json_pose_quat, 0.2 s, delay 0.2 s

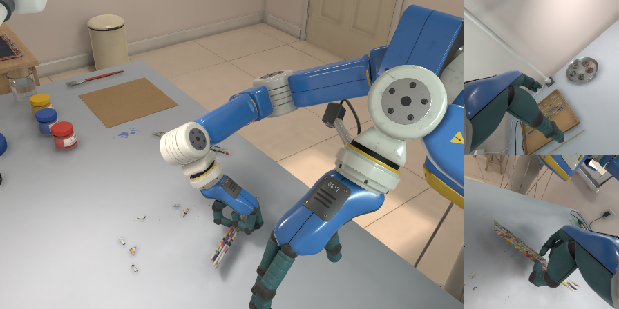R 461 -318 24, 0 0 -100, -49 87 0, 10, tips 17 25 106, 19 57 108, 7 44 68. L 611 -24 279, 0 0 -100, -100 0 0, 96, tips 15 12 123, 21 -106 124, 4 -106 125. Camera 878 190 692, -50 -64 -59, -79 61 1
{"right": {"position": [0.461, -0.318, 0.024], "rotation": [0.002, -0.252, 0.968, -0.001], "gripper": 0.010, "thumb": [0.017, 0.025, 0.106], "index": [0.019, 0.057, 0.108], "middle": [0.007, 0.044, 0.068]}, "left": {"position": [0.611, -0.024, 0.279], "rotation": [0.000, 0.707, -0.707, -0.002], "gripper": 0.096, "thumb": [0.015, 0.012, 0.123], "index": [0.021, -0.106, 0.124], "middle": [0.004, -0.106, 0.125]}}

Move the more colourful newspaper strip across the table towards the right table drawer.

{"right": {"position": [0.461, -0.318, 0.031], "gripper": 0.007, "thumb": [0.017, 0.027, 0.105], "index": [0.019, 0.053, 0.106], "middle": [0.007, 0.044, 0.065]}, "left": {"rotation": [0.000, 0.707, -0.707, -0.001]}}
